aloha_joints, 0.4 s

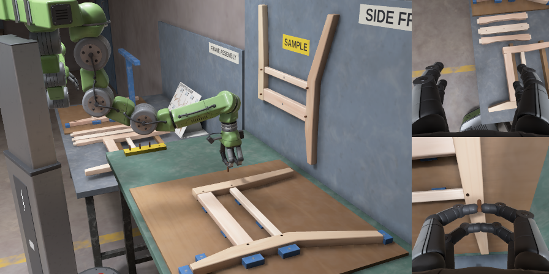R joints 34 0 50 54 137 126 34, 473 -459 930, 6 -2 -100, 39 92 0, 3, tips 18 -10 130, 18 8 130, -18 5 128, -18 -5 129. L joints 63 24 4 104 133 130 -138, 329 689 1063, 22 43 -88, 89 -46 0, 126, tips 18 74 147, 18 -74 147, -18 -74 147, -18 74 147. Torso joints 804. Base. Camera -618 -1588 1646, 61 71 -36, 75 -66 -3
[1.106, 0.415, 0.078, 1.819, 2.322, 2.274, -2.405, 1.00, 0.018, 0.074, 0.147, 0.018, -0.074, 0.147, -0.018, -0.074, 0.147, -0.018, 0.074, 0.147, 0.599, -0.004, 0.875, 0.949, 2.385, 2.194, 0.601, 0.02, 0.018, -0.010, 0.130, 0.018, 0.008, 0.130, -0.018, 0.005, 0.128, -0.018, -0.005, 0.129, 0.804, 0.000, 0.000, 0.000]

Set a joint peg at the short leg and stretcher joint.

[1.108, 0.414, 0.078, 1.819, 2.323, 2.273, -2.406, 1.00, 0.018, 0.074, 0.147, 0.018, -0.074, 0.147, -0.018, -0.074, 0.147, -0.018, 0.074, 0.147, 0.651, 0.143, 0.759, 0.821, 2.409, 2.132, 0.591, 0.00, 0.018, 0.003, 0.121, 0.018, -0.011, 0.117, -0.018, -0.010, 0.117, -0.018, 0.011, 0.117, 0.804, 0.000, 0.000, 0.000]
